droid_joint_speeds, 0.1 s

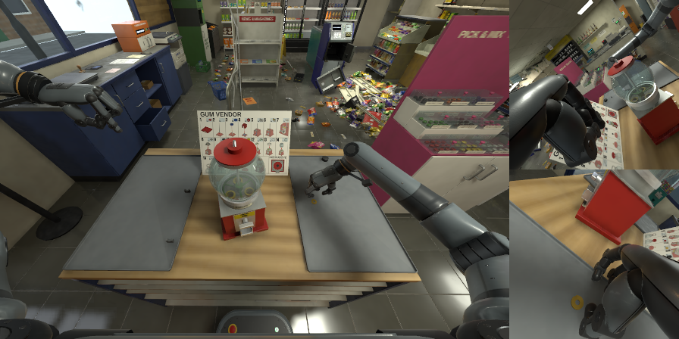R joints 30 56 -31 91 97 -78 -70, 540 -255 54, -1 0 -100, -5 100 0, 20, tips 18 21 108, 26 72 109, 6 44 75, -13 40 66. L joints 32 63 17 88 120 -103 -47, 520 362 383, 9 -40 -91, -19 89 -41, 0, tips 24 -44 81, 23 -47 124, 6 -44 75, -13 -41 67. Torso joints 749. Base. Head 0 46. Camera 131 0 625, 70 0 -72, 0 -100 0

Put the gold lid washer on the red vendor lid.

[0.01, -0.07, -0.05, -0.12, -0.03, 0.01, -0.11, 0.79, 0.000, 0.000, 0.000, 0.000, 0.000, 0.000, 0.000, 0.000, 0.000, 0.000, 0.000, 0.000, 0.00, 0.00, 0.00, 0.01, 0.00, 0.00, 0.00, 1.00, 0.000, 0.000, 0.000, 0.000, 0.000, 0.000, 0.000, 0.000, 0.000, 0.000, 0.000, 0.000, -0.001, 0.000, 0.000, 0.00, 0.00, 0.00]
